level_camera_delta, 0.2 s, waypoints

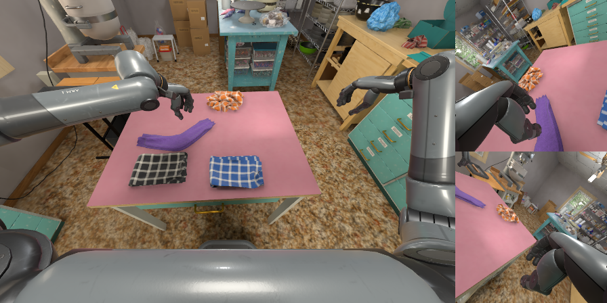R 422 342 439, -5 99 11, -42 -12 90, 30, tips 17 23 124, 26 70 125, 6 70 125, -15 70 121. L -165 381 456, 0 100 -1, -42 -1 -91, 30, tips 16 -24 124, 26 -70 125, 6 -70 125, -15 -70 121. Base. Head 0 54. Camera 698, 0 81 58, 100 0 0

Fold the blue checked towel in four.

R463520483500500500499t500501500i500499500m500500500r500500500 L500500500500501500501t500500500i500501500m500501500r500500500 B500500500 E500499
